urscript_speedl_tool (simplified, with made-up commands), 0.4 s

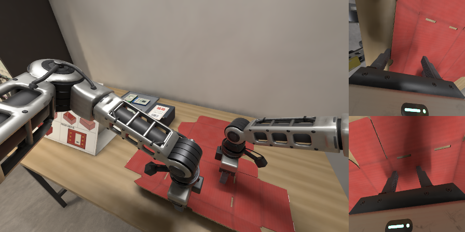R 183 493 320, 0 100 0, -39 0 -92, 50. L 33 448 229, 7 98 17, 38 -18 90, 81. Base. Camera 508, 0 59 81, 100 0 0

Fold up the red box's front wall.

right: speedl(in_tool([0.000, 0.000, 0.000, 0.00, 0.00, 0.00]), a=5)
right: rq_move(139)
left: speedl(in_tool([0.001, 0.137, -0.011, -0.33, -0.01, -0.01]), a=5)
left: rq_move(70)
set_base([0.000, 0.000, 0.000])
